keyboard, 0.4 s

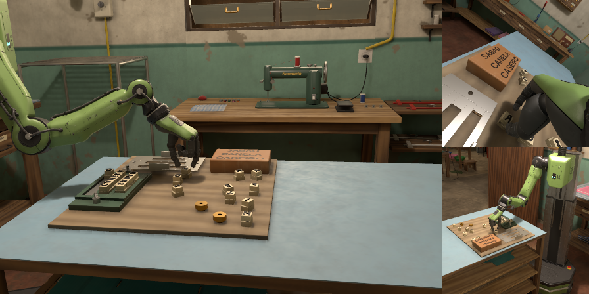R -107 354 1100, 1 100 1, 99 0 -16, 15, tips 15 26 124, 16 68 126, 6 44 74, -10 40 66. Base. Camera 407, -1 27 96, 100 3 0

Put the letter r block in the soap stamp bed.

> f6 w2 i8 e10 l2
